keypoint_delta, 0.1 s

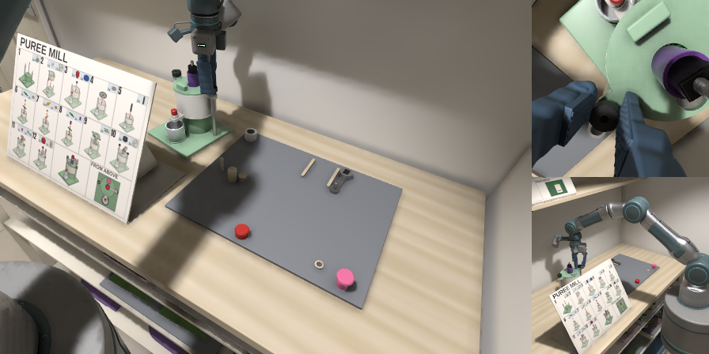R -122 386 758, 0 100 0, 3 0 100, 22. Base. Camera 546, 4 68 73, 100 -6 0

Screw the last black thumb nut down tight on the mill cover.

R500500500500501508500501491 B500500500
